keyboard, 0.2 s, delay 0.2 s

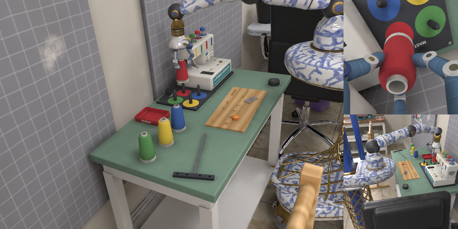R -13 570 1461, 0 100 0, -100 0 -8, 39, tips 0 -31 146, 22 11 145, -23 12 146. Base. Camera 1470, -5 50 87, 100 10 0

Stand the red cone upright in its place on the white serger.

> d1 f14 x15
